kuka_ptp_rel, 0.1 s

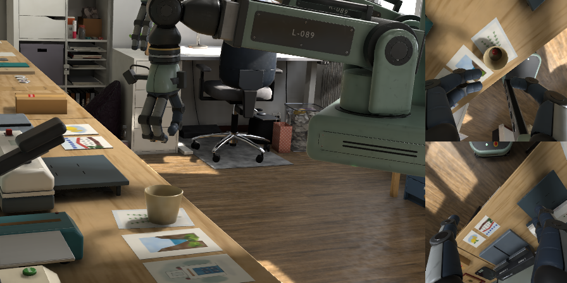R joints -20 108 205 0 -108 -70, 612 31 306, 0 0 -100, 0 100 0, 126, tips 0 -75 146, 12 74 147, -12 74 147. L joints 32 97 8 0 -99 58, 399 391 166, -4 -3 -100, 0 -100 3, 43, tips 0 31 129, 12 -30 130, -12 -30 131. Torso joints 701. Camera -162 1583 486, 35 -91 -24, -92 -38 6

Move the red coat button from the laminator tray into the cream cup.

L: PTP_REL {A1 0.00, A2 0.06, A3 0.3, A4 0.00, A5 -0.06, A6 0.00}
L: GRIP(43.6)
